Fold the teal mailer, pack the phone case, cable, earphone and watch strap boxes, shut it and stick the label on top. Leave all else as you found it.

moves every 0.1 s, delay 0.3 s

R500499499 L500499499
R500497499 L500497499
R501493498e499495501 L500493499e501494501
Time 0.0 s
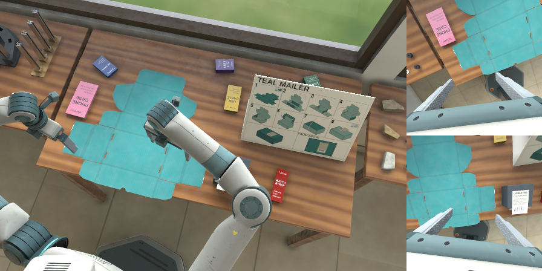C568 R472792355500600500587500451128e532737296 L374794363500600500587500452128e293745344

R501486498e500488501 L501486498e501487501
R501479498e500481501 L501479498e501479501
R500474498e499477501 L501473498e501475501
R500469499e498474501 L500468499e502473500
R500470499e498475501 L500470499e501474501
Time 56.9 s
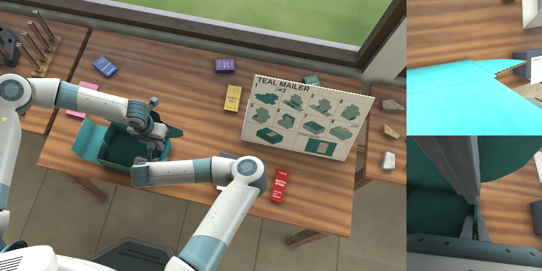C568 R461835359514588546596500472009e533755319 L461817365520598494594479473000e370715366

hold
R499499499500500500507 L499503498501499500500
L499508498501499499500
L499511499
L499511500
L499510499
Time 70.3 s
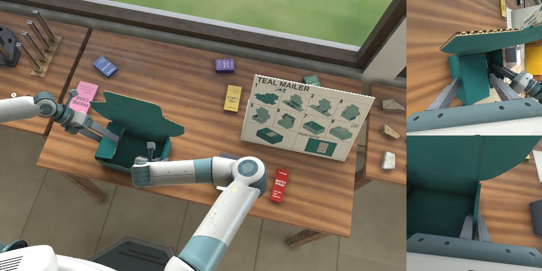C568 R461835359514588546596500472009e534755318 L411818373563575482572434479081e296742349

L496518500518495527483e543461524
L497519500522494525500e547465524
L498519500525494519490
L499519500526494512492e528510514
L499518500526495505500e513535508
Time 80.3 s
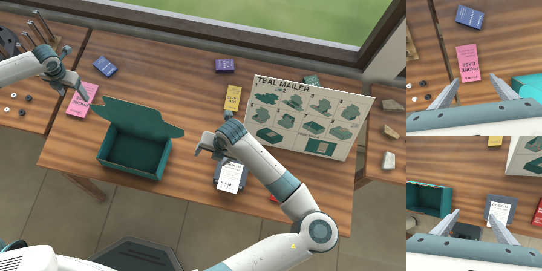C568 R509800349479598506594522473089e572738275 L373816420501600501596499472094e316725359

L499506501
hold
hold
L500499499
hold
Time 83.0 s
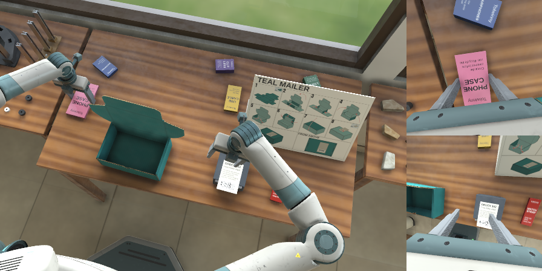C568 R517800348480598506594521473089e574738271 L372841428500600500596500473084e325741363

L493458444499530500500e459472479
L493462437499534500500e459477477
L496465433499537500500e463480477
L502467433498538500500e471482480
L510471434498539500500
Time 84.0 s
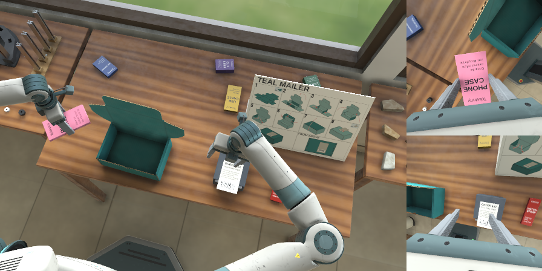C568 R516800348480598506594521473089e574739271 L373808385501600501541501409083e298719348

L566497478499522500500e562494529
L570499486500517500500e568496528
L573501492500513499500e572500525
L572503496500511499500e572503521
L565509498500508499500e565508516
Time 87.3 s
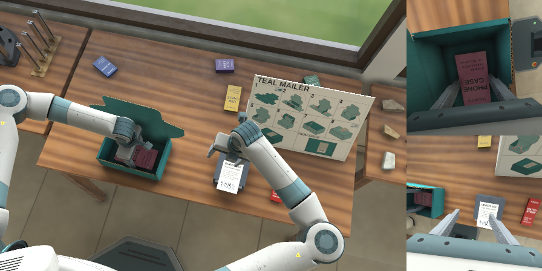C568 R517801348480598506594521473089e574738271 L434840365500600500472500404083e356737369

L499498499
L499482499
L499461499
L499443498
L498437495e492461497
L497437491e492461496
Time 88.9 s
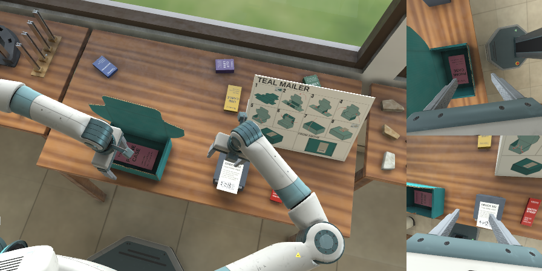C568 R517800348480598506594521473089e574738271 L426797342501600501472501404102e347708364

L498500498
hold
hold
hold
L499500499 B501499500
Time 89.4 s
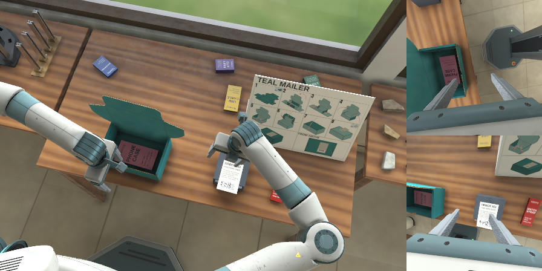C568 R517801348480598506594521473089e574738271 L423797334500600500472500404102e347706364

B503493500
B506484500
B510475500
B513467500
B516459499
B519453499
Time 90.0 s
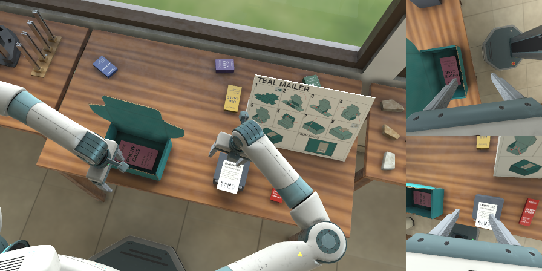C568 R519800349480598506594521473089e577738272 L425798334501600500472500404102e351706364

B521447500
B523443500
B524440499
B525438499
B525437499
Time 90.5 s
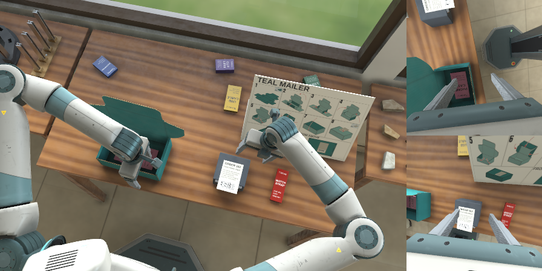C568 R545800352480598506594521473089e602738274 L451798337500600500472500404102e376706367

B525438499
B524441500
B522444500
B520449499
L498499499500500500500 B518456499
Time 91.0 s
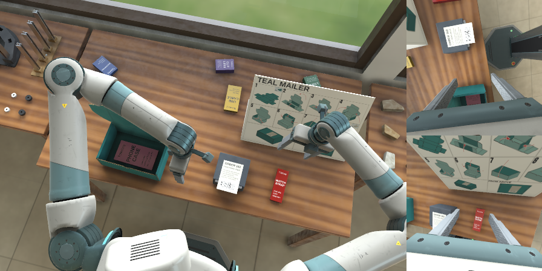C568 R582801356480598506594521473089e639738278 L488798341500600500472500404102e413706372

B515463500
B512470500
L497499499 B508479500
B504488500
hold
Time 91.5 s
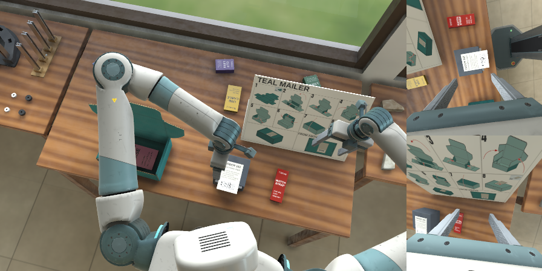C568 R611801359480598506594521473089e667738282 L517798345500600500471500404102e441706376

hold
hold
hold
hold
hold
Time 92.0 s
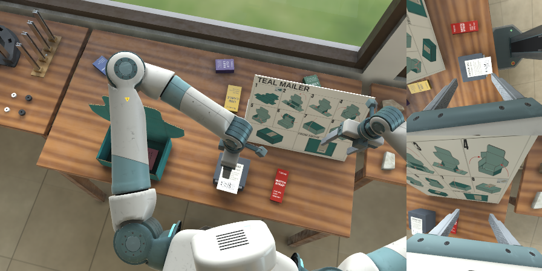C568 R617800359480598506594521473089e674738282 L523797345500600500472500404102e448706376

hold
hold
hold
hold
hold
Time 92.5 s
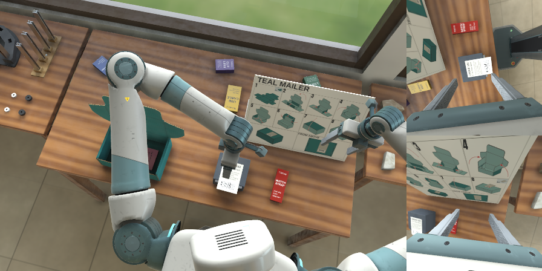C568 R617801360480598506594521473089e674738282 L523798345500600500472500404102e448706376

L496501527500485500500
L493502554500469500500
L490503574500458500500
L490503577500456500500e478509499
L491503577501456500500e486506499
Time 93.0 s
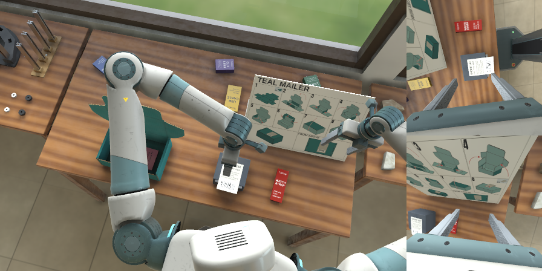C568 R617801359480598506594521473089e674738282 L523798350500600500482500402102e447706376

L491502577501457500500e493506500
L492502577502458500500e500508502
L491502577501458500500e505508503
L492503577502458500500e513510505
L494504576501459500500e520512506
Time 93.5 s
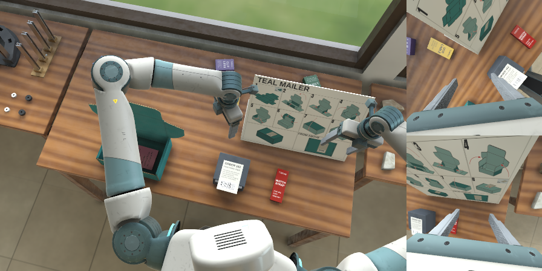C568 R617801360480598506594521473089e674738282 L519800386500600499548499412102e437710376

L500507570502463500500e529516508
L508511562502468500500e538518508
L518518549502475500500
L527524538502481500500
L532532525502488500500
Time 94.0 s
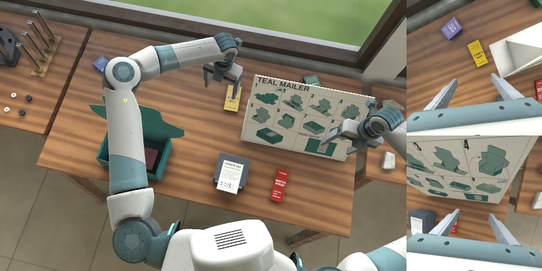C568 R617800360480598506594521473089e674738282 L517802420500600498591499458102e443715378

L532538515502493500500
L526542506
L518542502e531530500
L510529500
L504513499
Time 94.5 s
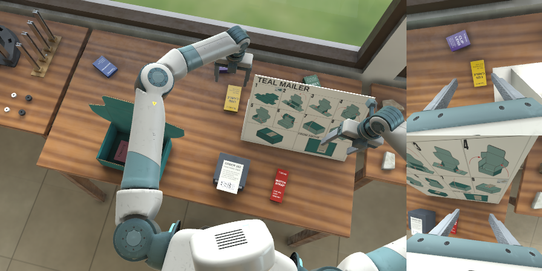C568 R617801360480598506594521473089e674738282 L527814434500600499598500480102e464727380

hold
hold
hold
L499509500
L499518500
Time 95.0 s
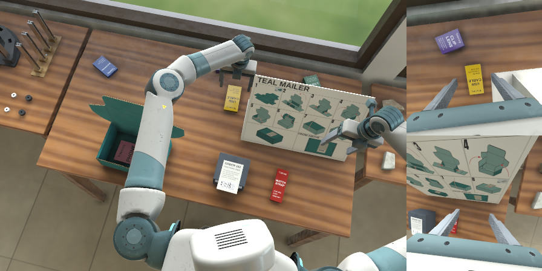C568 R617801360480598506594521473089e674738282 L533825434500600500598500481102e470734380

L499524499
L499523500
L499525500
L499527499500500500489
L499521498
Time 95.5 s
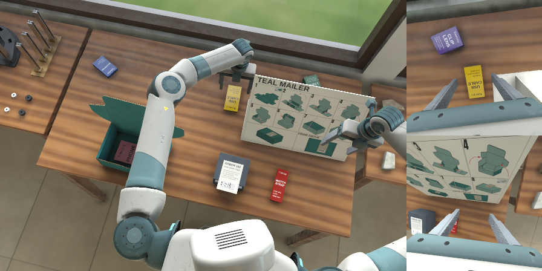C568 R617801360480598506594521473089e674738282 L533832435500600500598500481102e471738380

L499511499500500499460
L499503499500500499460
L498500499500500500489
hold
hold
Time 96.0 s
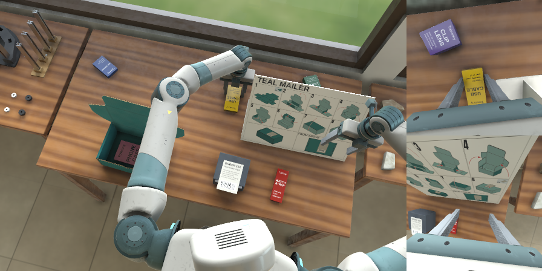C568 R617801360480598506594521473089e674738282 L533841435500600500598500481057e474745379

hold
L495477497500501500490e495484502
L490455495500503500500e484468504
L481437492500506500500e470457504
L473434487500508500500e462456502
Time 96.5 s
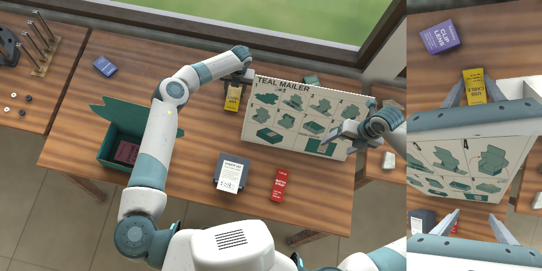C568 R617801360480598506594521473089e674738282 L533841435500600499598500481057e474745379

L466433484500510500500e455456499
L461435482499511500500e452458495
L458435481498512500500e452462492
L458435481498512500500e453463488
L458435480499512500500e456465486
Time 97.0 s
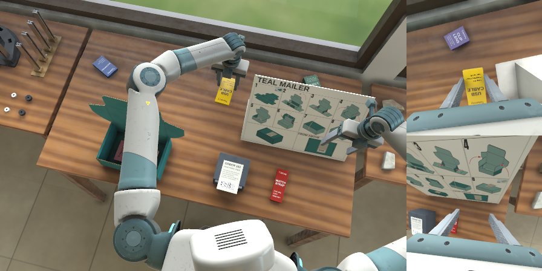C568 R617800359480598506594521473089e674738282 L523814430500600501595500470057e458726381

L458434480499513500500e458467484
L458435480499513500500e460470482
L458436479499513501500e462473481
L457442475499515501500e462477480
L457449470499517501500e459482478
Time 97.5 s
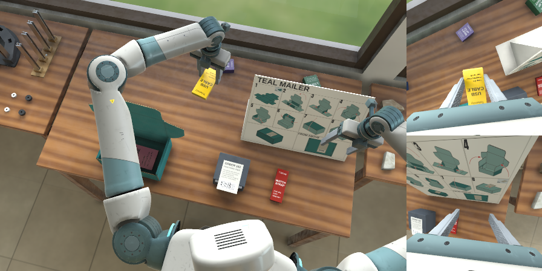C568 R617800360480598506594521473089e674738282 L504785422501600501588500452057e435709375

L456460463499520500500e456488476
L456469456499523500500e453494474
L455480448499526500500e450501472
L455489442499529501500e449507470
L455495438499531501500e449512468
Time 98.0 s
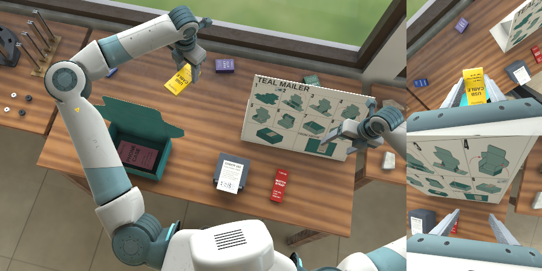C568 R617801360480598506594521473089e674738282 L485762409501600501572500431057e415698364

L455497436499531501500e449516465
L455499435499532500500e451519463
L455500436499532500500e453522461
L458505440499530500500e458525462
L461511447499528501500e462528464
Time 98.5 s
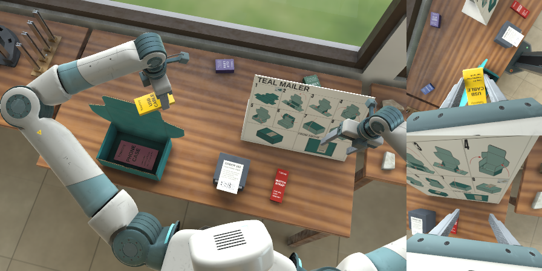C568 R617800360480598506594521473089e674738282 L465758383500600501534501406057e390701349

L466522459499524501500e469531469
L471532471499520501500e475531473
L478546485499515501500e481531480
L483556496499511500500e487529485
L488564506499508500500e491525491
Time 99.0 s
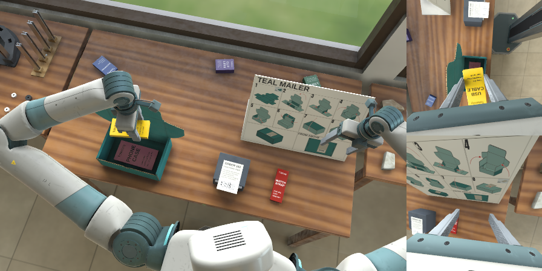C568 R617800359480598506594521473089e674738282 L447764360501600501490501400057e370713331

L490568511500506500500
L492568512501505500500
L494565511502504500500
L496559507
L497551504
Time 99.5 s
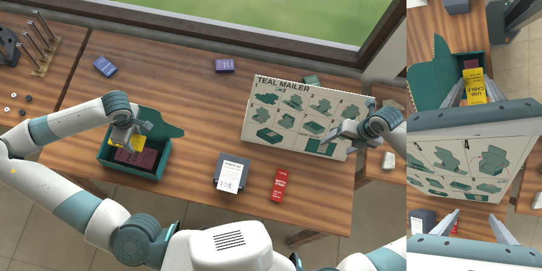C568 R617800360480598506594521473089e673738282 L440792360500600498475498403057e364726324

L499532502501501500500
L500514501
hold
hold
L500499499
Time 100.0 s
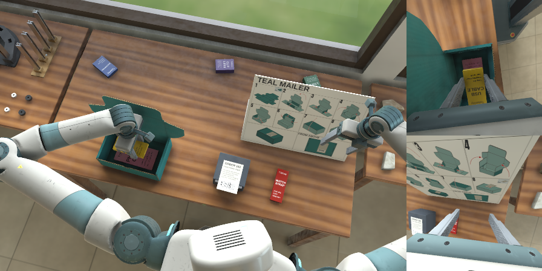C568 R617800360480598506594521473089e674738282 L439815363500600500471500404057e364733325

L500501499
L501513499500499500500
L502526499
L502537499e506505511
L501541499e507506512
L501537499e506505511
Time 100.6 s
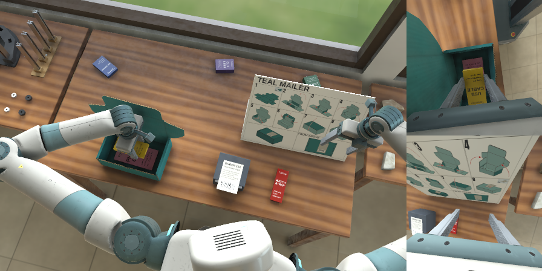C568 R617800360480598506594521473089e674738282 L439817363500600500472500404057e364733326

L500530499
L500519498
L500511499
L500505499
L500503499
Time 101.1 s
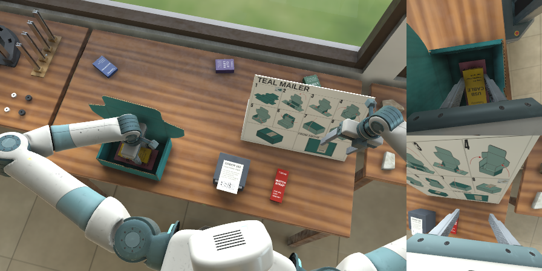C568 R617801360480598506594521473089e674738282 L440834363500600499472499404057e367736331

hold
L500501499500500499500
hold
hold
L500499499500500500500
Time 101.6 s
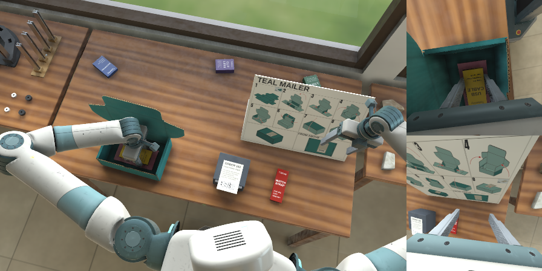C568 R617800360480598506594521473089e674738282 L440837363500600500472500404057e368737331

hold
hold
hold
L500499499500500500515
hold
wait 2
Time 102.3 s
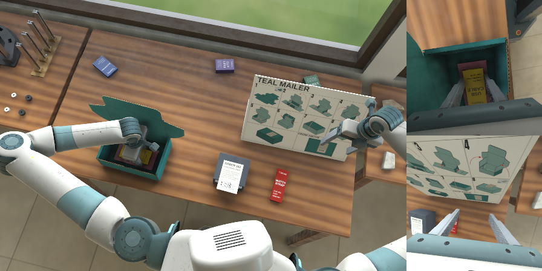C568 R617800360480598506594521473089e674738282 L440837363500600500472500404057e368737331

L500498499
L500481499
L499459498
L498442496
L497435493
L496432490
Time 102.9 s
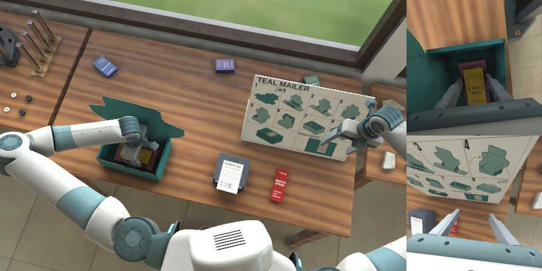C568 R617800360480598506594521473089e674738282 L439835363500600500472500404072e367737331

L494431488
L494431489
L495431493499500500505
L499432502e505480506
L503434511e510474515
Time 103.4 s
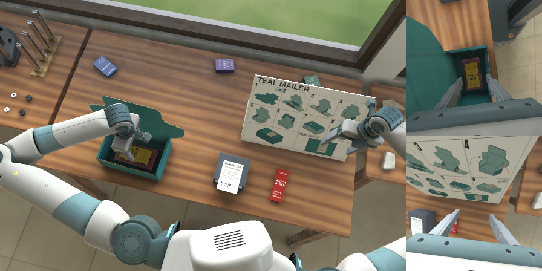C568 R617800360480598506594521473089e674738282 L438807360500600501472501404072e362733322

L508435523e516468524
L512437532
L515438539
L516439543
L517444543
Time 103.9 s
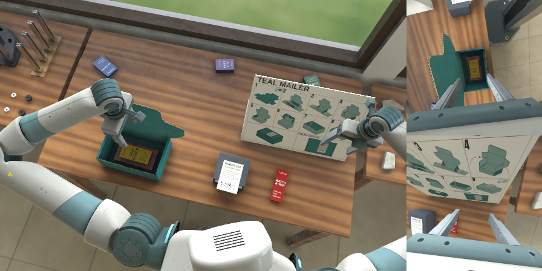C568 R617800360480598506594521473089e673739282 L438776363501600500472500404077e364724323

L517451542e532466529
L517468539
L516485537
L515507533
L515526529501500500503
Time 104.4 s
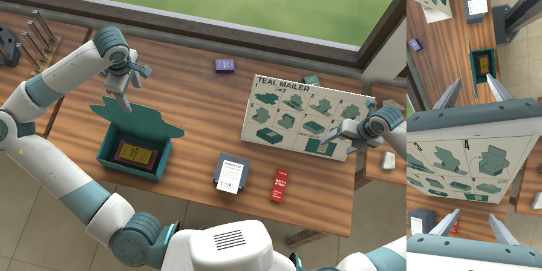C568 R617800360480598506594521473089e674738282 L445748384501600499472499404077e377708338

L515543525e513510517
L515555523501500500504
L515561522
L515563521501500500504
L515564521e514522519
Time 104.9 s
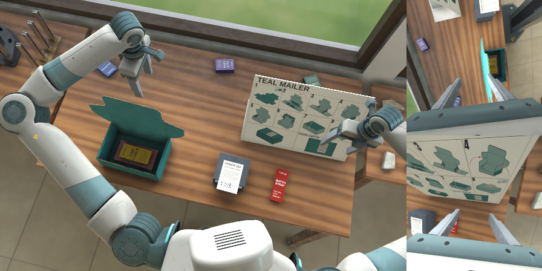C568 R617801360480598506594521473089e674738282 L453757398500600499472499404084e386706347

L515564521501500499504e516521519
L515564521
L515564522501500499510
L515563522
L515562521e524526520
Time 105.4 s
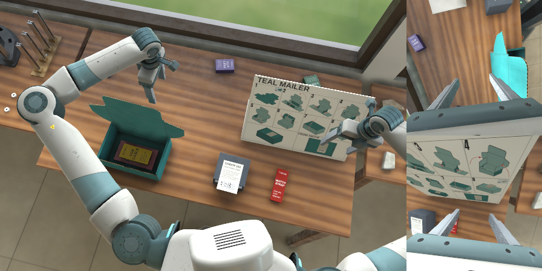C568 R617800360480598506594521473089e674738282 L460786409500600499472499404092e392715356

L511545515
L506523507
L501506501
hold
hold
